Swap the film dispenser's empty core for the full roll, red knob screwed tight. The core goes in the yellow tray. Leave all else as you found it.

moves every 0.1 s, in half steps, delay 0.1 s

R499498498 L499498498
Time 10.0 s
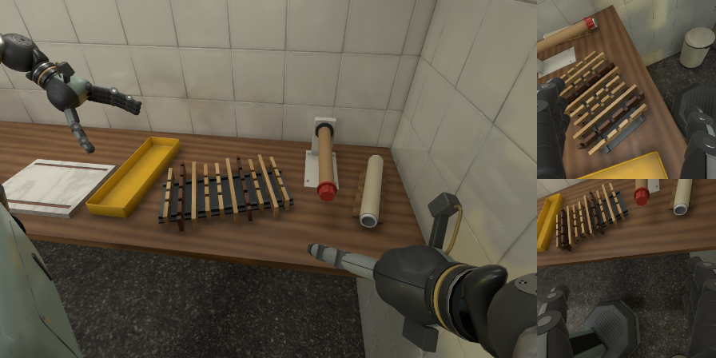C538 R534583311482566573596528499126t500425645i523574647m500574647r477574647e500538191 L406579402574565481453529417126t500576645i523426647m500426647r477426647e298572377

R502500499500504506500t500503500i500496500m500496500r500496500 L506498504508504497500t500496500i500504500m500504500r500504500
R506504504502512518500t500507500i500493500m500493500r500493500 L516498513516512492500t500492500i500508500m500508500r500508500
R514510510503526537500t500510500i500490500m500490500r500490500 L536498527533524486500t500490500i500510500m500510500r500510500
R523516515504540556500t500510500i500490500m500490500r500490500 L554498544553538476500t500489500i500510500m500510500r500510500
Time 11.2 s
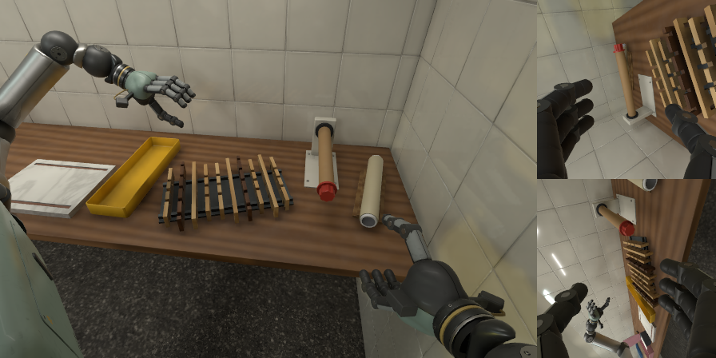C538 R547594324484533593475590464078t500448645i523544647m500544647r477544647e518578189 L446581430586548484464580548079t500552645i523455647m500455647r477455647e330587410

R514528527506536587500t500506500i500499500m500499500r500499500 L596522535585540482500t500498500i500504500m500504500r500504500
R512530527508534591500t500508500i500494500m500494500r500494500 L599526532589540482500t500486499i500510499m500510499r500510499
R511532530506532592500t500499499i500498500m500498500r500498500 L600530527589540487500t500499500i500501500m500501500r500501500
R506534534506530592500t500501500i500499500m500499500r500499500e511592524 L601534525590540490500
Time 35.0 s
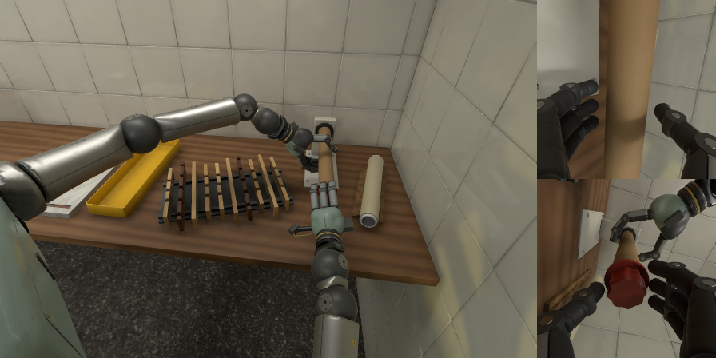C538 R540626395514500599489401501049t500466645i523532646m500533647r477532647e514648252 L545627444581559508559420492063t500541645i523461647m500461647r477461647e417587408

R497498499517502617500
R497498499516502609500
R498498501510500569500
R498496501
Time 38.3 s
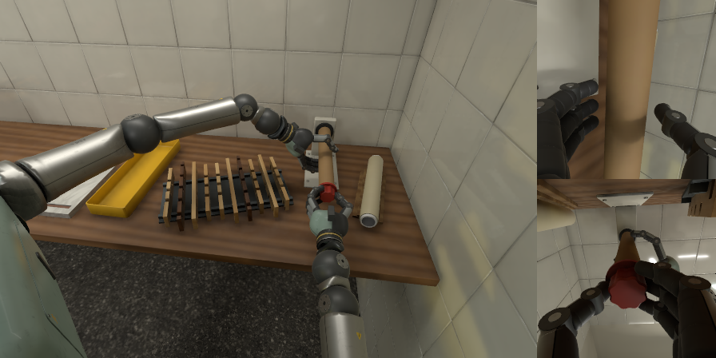C538 R540626395513499599404525513034t500475645i523518646m500527647r477518645e528631247 L545627444581559508559420492063t500541645i523461647m500461647r477461647e417587408

R495498498481500379500t500508498
R495498498483500383500t500507498e521460505
R495500498483498383500
R497500497482498381500
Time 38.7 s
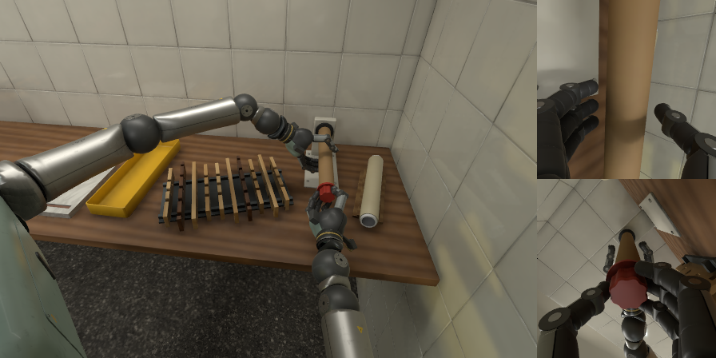C538 R540625395514499599459591506034t500476645i523518646m500527647r477518645e532622247 L545627444581559508559420492063t500541645i523461647m500461647r477461647e417587408

R497500497483498378500
R497502499484500380500
R499502498485500388500t500506499r500501501
R499502496489500429500i500501500m500492498
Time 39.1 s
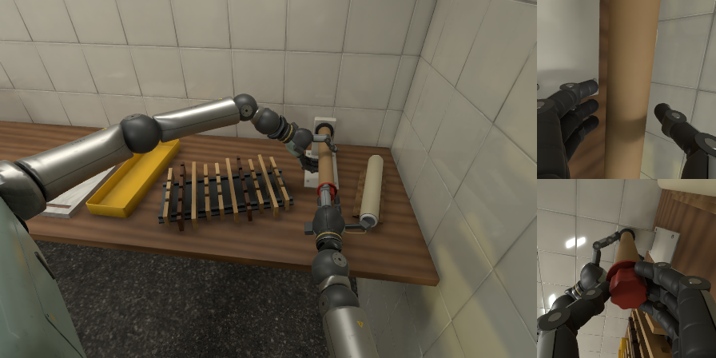C538 R540625395513499599543590495034t500476645i523518646m500527647r477518646e535616248 L545627444581559508559420492063t500541645i523461647m500461647r477461647e417587408

hold
Rt500506498
Rt500505499i500501500m500493499
R499502498497500492500t500504499m500495499
R499500498492500450500t500501500m500499500
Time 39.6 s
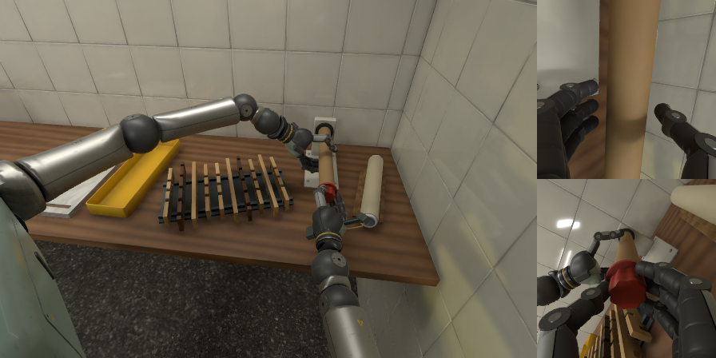C538 R540625395513499599554584493034t500475645i523519646m500526647r477519646e535615248 L545627444581559508559420492063t500541645i523461647m500461647r477461647e417587408

R499500498488500415500t500501500m500501500
R500500500492500443500t500500499r500501500
R500500500498500494500i500501500m500502500r500502500
R499500498506500547500t500500499i500502500
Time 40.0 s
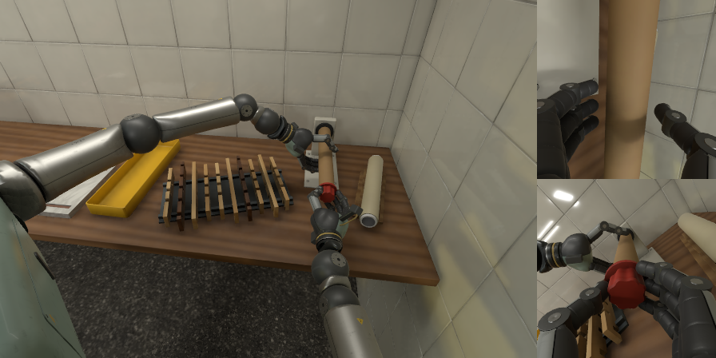C538 R540625395514499599582557489037t500473645i523519646m500527648r477519646e536612248 L545627444581559508559420492063t500541645i523461647m500461647r477461647e417587408

R497500499511500583500t500498500i500504500m500504500r500504500
R499496498515502605500t500494500i500509500m500506499r500509500e492524501
R499496498517502615500t500492499i500511500m500507499r500511500
R497498499518502619500t500492499m500504499
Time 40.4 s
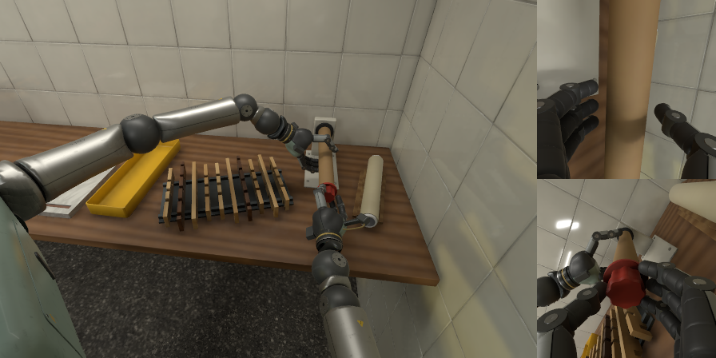C538 R540626395514500599532595496045t500469645i523525646m500532647r477525646e534618247 L545627444581559508559420492063t500541645i523461647m500461647r477461647e417587408

R496498501518500619500t500497500m500501500
R496496501516500620500t500501500m500498500
R497496499516502620500r500501500
R497498499517502617500
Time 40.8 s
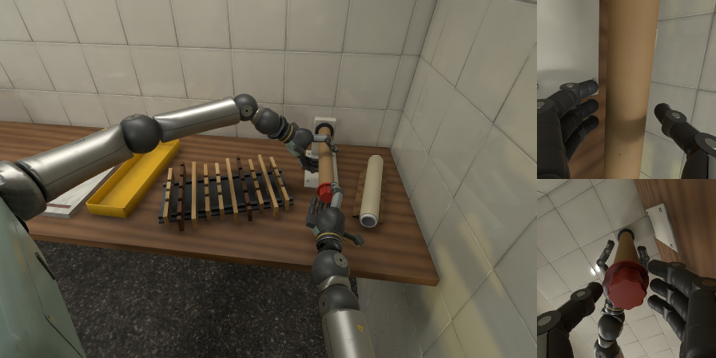C538 R540626395513500599446584507051t500465645i523532646m500533647r477532646e531625247 L545627444581559508559420492063t500541645i523461647m500461647r477461647e417587408

R497498499518500619500e482532504
R497498499518500619500i500500501
R497498499515502618500
R496498499515502618500
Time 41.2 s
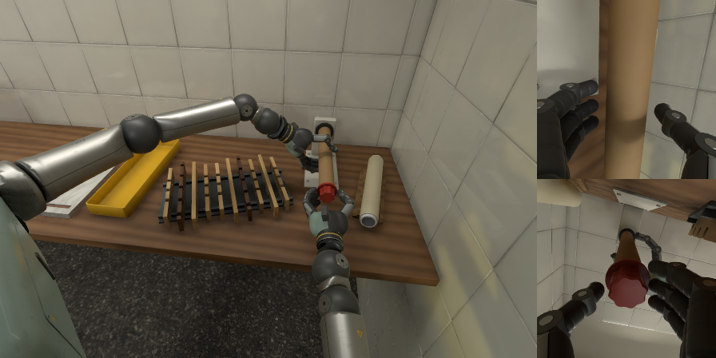C538 R540626395513500599401510513049t500466645i523532647m500533647r477532646e526633247 L545627444581559508559420492063t500541645i523461647m500461647r477461647e417587408

R497496499517502617500
R497498499518500619500
R498498501517500617500
R498498501515500618500e470534517
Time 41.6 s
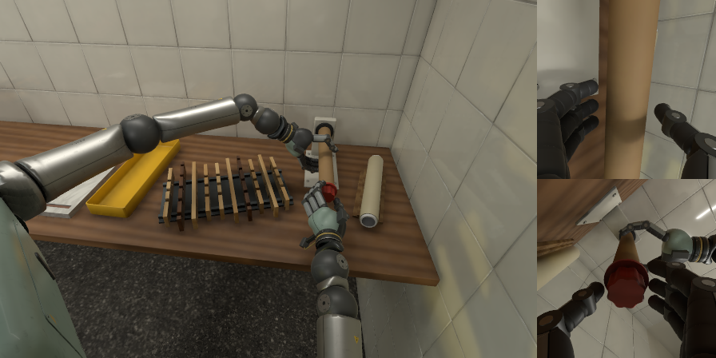C538 R540626395514499599430429509049t500466645i523532647m500533647r477532646e520642249 L545627444581559508559420492063t500541645i523461647m500461647r477461647e417587408

R497498499516502620500
R497498499515502618500
R496498499518500619500
R497498499518500619500
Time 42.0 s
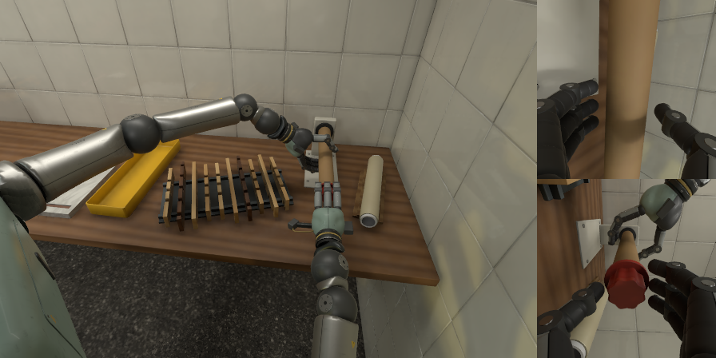C538 R540626395514500599512401498049t500466645i523532647m500533647r477532646e511650253 L545627444581559508559420492063t500541645i523461647m500461647r477461647e417587408

R497498499514500608500e465526526
R497498499508500569500
R499496498503502526500
R499498498
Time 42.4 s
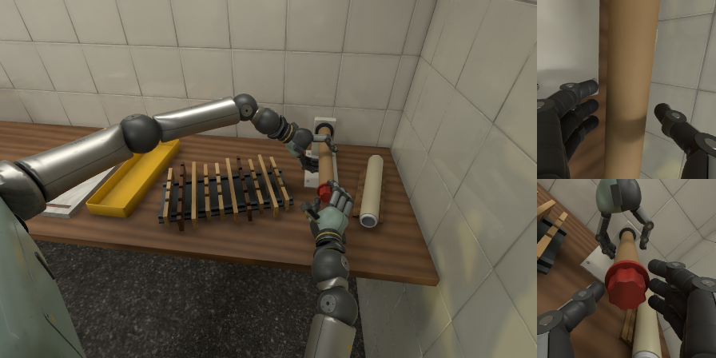C538 R540626395513500599569428491049t500466645i523532647m500533647r477532646e506654256 L545627444581559508559420492063t500541645i523461647m500461647r477461647e417587408

hold
R497498499502500506500t500501500i500498500m500498500r500499500
R497498499506500547500t500505500i500494500m500495500r500495500
R497498499513500593500t500508500i500491500m500491500r500492500
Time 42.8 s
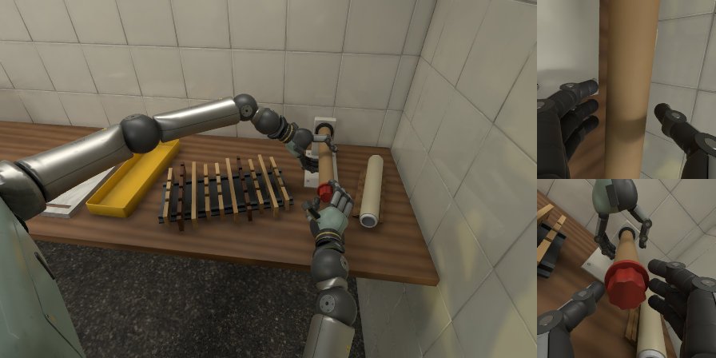C538 R540626395514500599573433489048t500466645i523531647m500532647r477532646e504655257 L545627444581559508559420492063t500541645i523461647m500461647r477461647e417587408

R497498499517500615500t500511500m500489500r500489500
R497498499515500610500t500510500i500494500m500498500r500495500
R496498499509500571500t500505500i500495499m500501499r500495500
R497498499502500516500t500504499m500494499
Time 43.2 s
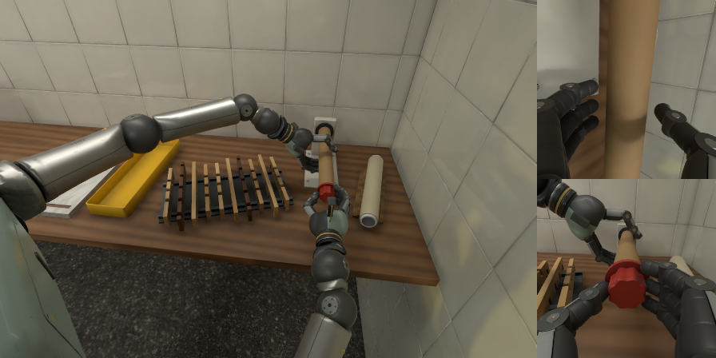C538 R540626395513500599599505487035t500475645i523523647m500528647r477523646e495660264 L545627444581559508559420492063t500541645i523461647m500461647r477461647e417587408

R500498500494500453500t500516494i500491497m500485496r500492497e526488484
R499498498489500406500t500526488i500486495m500478494r500487495
R501498497485500384500t500528486i500487495m500478493r500487495
R501496497485500382500t500528487i500489497m500475493
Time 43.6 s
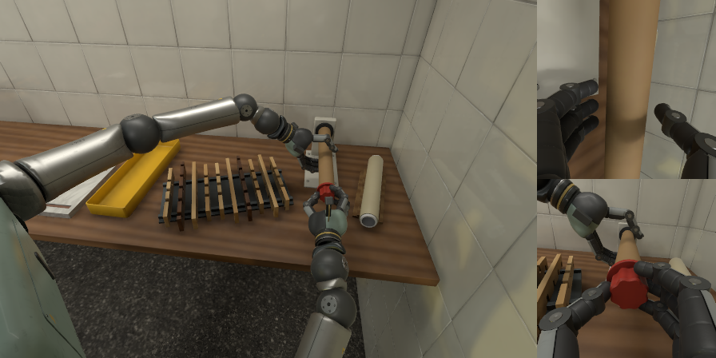C538 R540626395514500599592463487032t500478644i523515644m500527647r477516644e502656259 L545627444581559508559420492063t500541645i523461647m500461647r477461647e417587408

R501496496485500382500t500526488i500492498m500476493r500491498
R501494496485498382500t500525489i500493498r500492498
R501494497484498380500t500524489i500494498m500477493
R501492497483498378500t500523490i500495498m500478494r500493498
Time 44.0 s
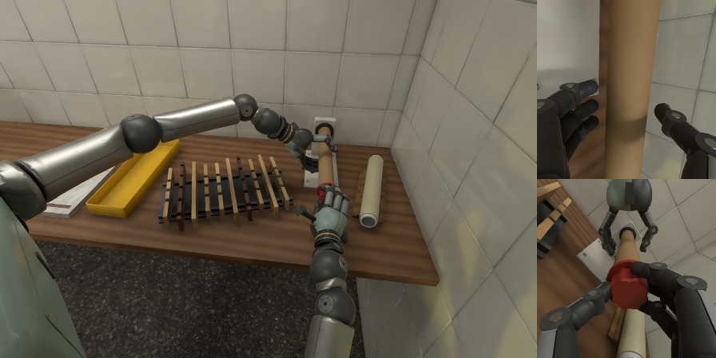C538 R540626395514500599529404496032t500478644i523513645m500527647r477515645e512650253 L545628444581559508559420492063t500541645i523461647m500461647r477461647e417587408

R499492496484498380500t500522491i500496498m500479494r500494498e547454483
R499492496485498382500m500480494r500495498e543454484
R499492496483498383500i500497499r500496499
R497494497482500381500t500522492
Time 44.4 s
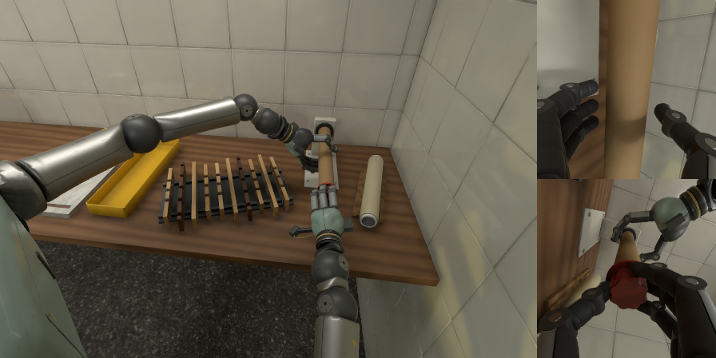C538 R540626395513500599444418507032t500477644i523513644m500526647r477515644e521640248 L545628444581559508559420492063t500541645i523461647m500461647r477461647e417587408

R497494497485500382500m500481495
R497494497484498380500
R495494498483498378500t500521492
R495496498482498381500
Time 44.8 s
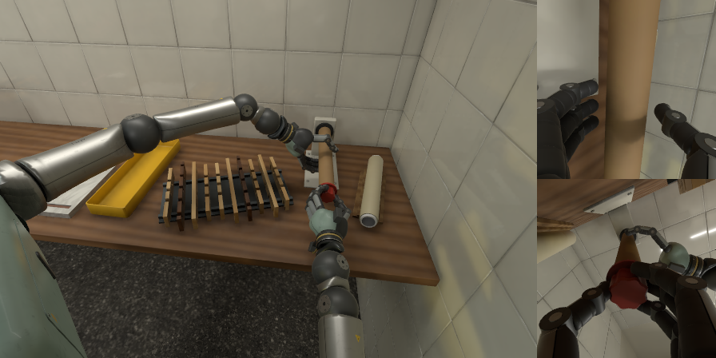C538 R541626395514500599401492514032t500477644i523514645m500527647r477515645e526633247 L545627444581559508559420492063t500541645i523461647m500461647r477461647e417587408

R495496498482498381500t500519493i500497499m500481495r500497499
R495498498483500383500t500518493i500498499m500482495
R495498498484500380500
R495500498482498381500t500517494r500497499
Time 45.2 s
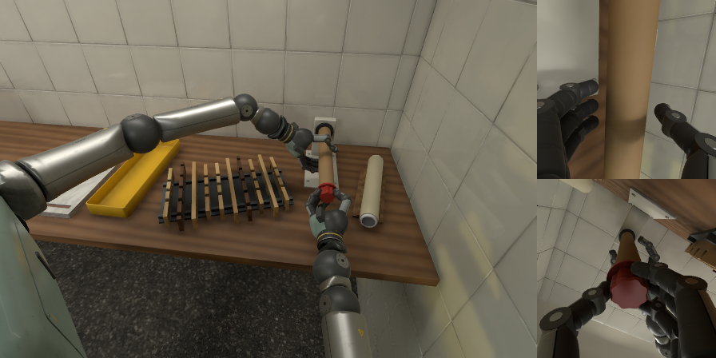C538 R540625395514499599432573510032t500477644i523514645m500527647r477516645e531625246 L545627444581559508559420492063t500541645i523461647m500461647r477461647e417587408

R495500498482498381500
R497502497483500383500t500516494e517464506
R498502494483500383500
R497502492482500381500
